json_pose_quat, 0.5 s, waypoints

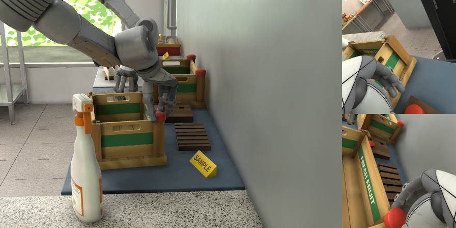R 511 -297 939, 1 0 -100, 76 65 1, 29, tips 15 27 134, 27 72 135, 7 73 134, -11 47 60. L 495 60 885, 0 0 -100, 67 74 0, 50, tips 13 -18 134, 26 -84 136, 7 -84 135, -11 -43 71. Base. Camera 229 -1400 1336, 26 91 -33, 96 -27 1
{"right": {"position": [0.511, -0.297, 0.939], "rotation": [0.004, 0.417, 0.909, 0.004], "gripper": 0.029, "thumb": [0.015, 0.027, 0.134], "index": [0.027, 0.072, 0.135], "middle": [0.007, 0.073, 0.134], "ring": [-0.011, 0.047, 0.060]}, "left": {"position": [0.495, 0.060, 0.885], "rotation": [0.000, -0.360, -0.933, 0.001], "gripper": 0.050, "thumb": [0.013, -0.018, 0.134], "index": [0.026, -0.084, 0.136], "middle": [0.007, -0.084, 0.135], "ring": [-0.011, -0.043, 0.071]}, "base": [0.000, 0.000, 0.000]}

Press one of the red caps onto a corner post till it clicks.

{"right": {"position": [0.511, -0.298, 0.939], "rotation": [-0.001, 0.415, 0.910, 0.002], "gripper": 0.032, "thumb": [0.015, 0.026, 0.133], "index": [0.027, 0.074, 0.135], "middle": [0.007, 0.074, 0.134]}, "left": {"position": [0.497, 0.061, 0.855], "rotation": [-0.001, -0.362, -0.932, 0.001], "thumb": [0.013, -0.017, 0.134], "middle": [0.007, -0.083, 0.135]}}
